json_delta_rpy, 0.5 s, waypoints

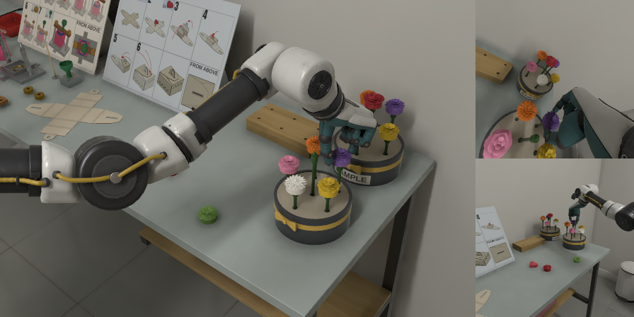R 532 -698 153, -1 0 -100, 82 -57 0, 25, tips 15 19 124, 15 72 126, 7 45 63, -10 43 56, -22 42 51. Base. Camera -220 -827 725, 72 32 -61, 37 -93 -5

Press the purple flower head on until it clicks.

{"arm": {"position": {"x": -1.0, "y": 0.1, "z": 20.6}, "rotation": {"roll": 0.0, "pitch": -0.1, "yaw": 0.0}, "grip": 0.30, "thumb": {"thumb_x": -0.1, "thumb_y": -1.7, "thumb_z": 0.0}, "index": {"index_x": -0.1, "index_y": 4.5, "index_z": 0.0}, "middle": {"middle_x": 0.0, "middle_y": -0.7, "middle_z": 6.5}, "ring": {"ring_x": 0.0, "ring_y": -1.7, "ring_z": 5.2}, "little": {"little_x": 0.0, "little_y": -1.6, "little_z": 4.6}}, "base": {"forward": 0.1, "left": 0.0, "turn_left": 0.0}}
